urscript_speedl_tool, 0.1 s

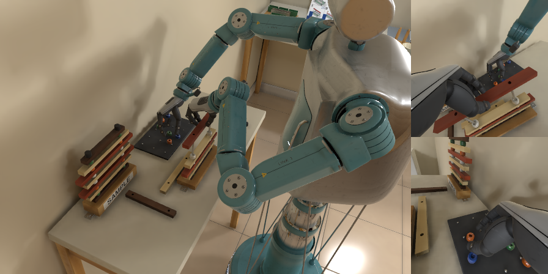R -82 846 1011, 15 86 -48, -96 0 -29, 18, tips 15 23 124, 15 70 126, 6 43 74. L 35 686 882, 9 97 23, 92 0 -38, 17, tips 16 -30 124, 22 -62 126, 4 -63 125. Camera 892, 4 65 76, 100 -6 0

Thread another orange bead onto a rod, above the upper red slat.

speedl(in_tool([0.013, 0.013, 0.019, 0.00, 0.00, 0.00]), a=5) # right
rq_move(206) # right
set_thumb([0.000, 0.000, 0.000]) # right
set_index([0.000, 0.000, 0.000]) # right
set_middle([0.000, 0.000, 0.000]) # right
speedl(in_tool([-0.006, 0.000, 0.026, 0.00, 0.00, 0.00]), a=5) # left
rq_move(250) # left
set_thumb([0.000, 0.000, 0.000]) # left
set_index([0.000, 0.000, 0.000]) # left
set_middle([0.000, 0.000, 0.000]) # left
